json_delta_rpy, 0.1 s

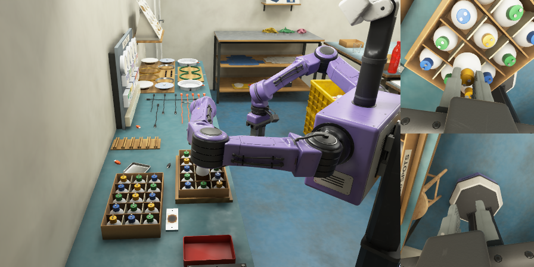R 425 -41 142, 0 0 -100, -14 -99 0, 27. L 511 198 121, 0 0 -100, -26 -97 0, 21. Base. Camera -202 1048 778, 58 -68 -44, -76 -65 1

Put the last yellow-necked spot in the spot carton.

{"left": {"position": {"x": -0.7, "y": -0.3, "z": -7.2}, "grip": 0.18}}
